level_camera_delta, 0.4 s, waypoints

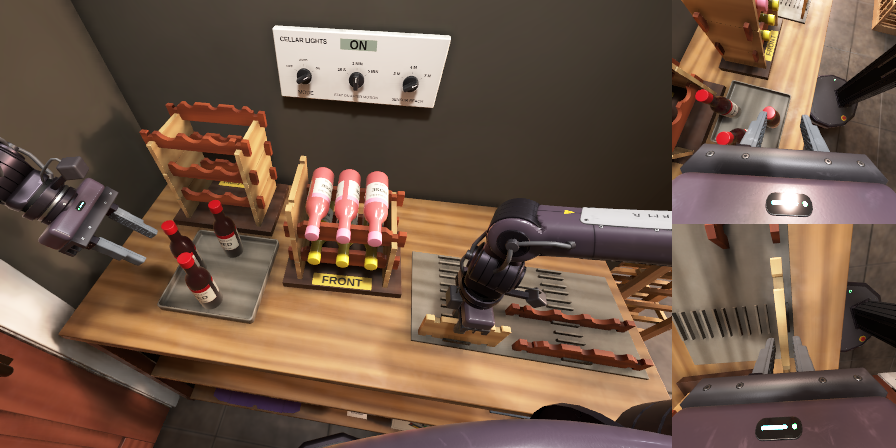R 256 624 258, 3 100 -1, -17 0 -99, 24. L -337 440 319, 59 81 2, 2 1 -100, 48. Base. Head -12 50. Camera 725, 0 77 64, 100 0 0

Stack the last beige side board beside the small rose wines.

R500521500500500500500 L500500500500500500500 B500500500 E501500
